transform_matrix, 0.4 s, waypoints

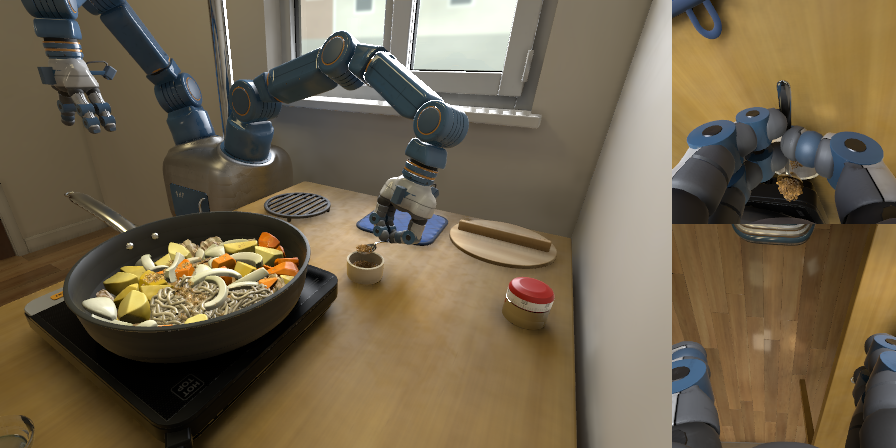R 441 75 245, 0 0 -100, 0 100 0, 115, tips 0 -72 116, 15 70 117, -15 70 117. L 232 705 61, 20 -24 -95, 26 95 -19, 0, tips 0 9 108, 15 -7 112, -15 -8 111. Camera 794 919 353, -78 -47 -42, -53 85 2
right matrix: -1.000 0.000 -0.001 0.441 0.000 1.000 0.000 0.075 0.001 0.000 -1.000 0.245; gripper: 0.115; thumb: 0.000 -0.072 0.116; index: 0.015 0.070 0.117; middle: -0.015 0.070 0.117
left matrix: -0.945 0.261 0.195 0.232 0.212 0.947 -0.240 0.705 -0.248 -0.185 -0.951 0.061; gripper: 0.000; thumb: 0.000 0.009 0.108; index: 0.015 -0.007 0.112; middle: -0.015 -0.008 0.111

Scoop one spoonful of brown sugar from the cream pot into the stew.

right matrix: -1.000 0.000 0.000 0.441 0.000 1.000 0.000 0.075 0.000 0.000 -1.000 0.245
left matrix: -0.946 0.261 0.195 0.235 0.212 0.947 -0.240 0.702 -0.247 -0.186 -0.951 0.068; thumb: 0.000 0.007 0.106; index: 0.015 -0.006 0.109; middle: -0.015 -0.005 0.109
